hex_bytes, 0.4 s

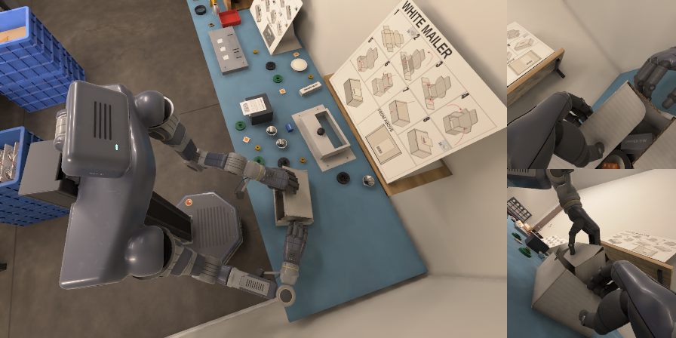R 134 957 136, 25 61 75, 6 -79 61, 36, tips 14 24 124, 21 75 126, 4 74 126, -12 71 121, -28 72 109. L 111 888 273, 49 87 -9, -84 50 23, 39, tips 15 -21 124, 21 -76 125, 4 -74 125, -12 -71 122, -27 -73 109. Base. Camera 1824, -2 93 38, 100 2 0

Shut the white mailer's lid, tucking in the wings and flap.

800800800800800800CB58008008007FD7CF7F07FE7CD7F180080080080080080082C8E986F9377E0804BE87FD7EF7F380181880180080F800801820800800814800800800800
